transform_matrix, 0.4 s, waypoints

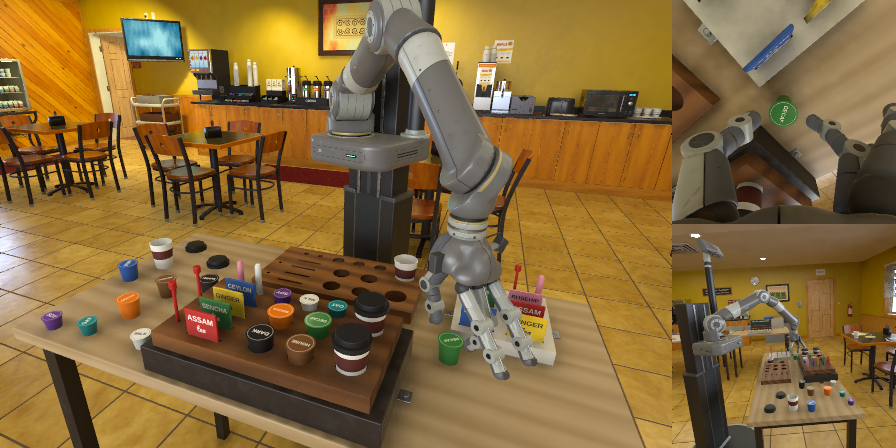R 441 562 71, 0 0 -100, 34 94 0, 61, tips 0 -44 176, 30 124 157, 0 41 178, -30 125 157. Base. Camera 1004 790 478, -69 -62 -36, -67 74 1
matrix: -0.939 0.343 0.000 0.441 0.343 0.939 0.002 0.562 0.001 0.002 -1.000 0.071; gripper: 0.061; thumb: 0.000 -0.044 0.176; index: 0.030 0.124 0.157; middle: 0.000 0.041 0.178; ring: -0.030 0.125 0.157
base: 0.000 0.000 0.000

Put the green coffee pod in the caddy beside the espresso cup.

matrix: -0.939 0.343 0.001 0.441 0.343 0.939 0.003 0.561 0.000 0.003 -1.000 0.046; gripper: 0.049; thumb: 0.000 -0.037 0.176; middle: 0.000 0.034 0.178
